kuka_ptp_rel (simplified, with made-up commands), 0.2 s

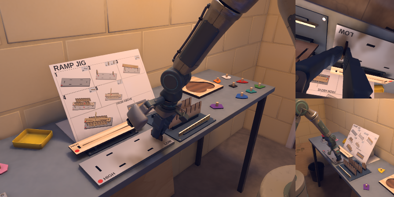R joints 0 25 123 -7 15 15, 543 -4 28, 29 -3 -96, 14 99 1, 6. Torso joints 153. Camera 117 582 505, 57 -71 -42, -78 -63 1

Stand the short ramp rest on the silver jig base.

GRIP(20.0)
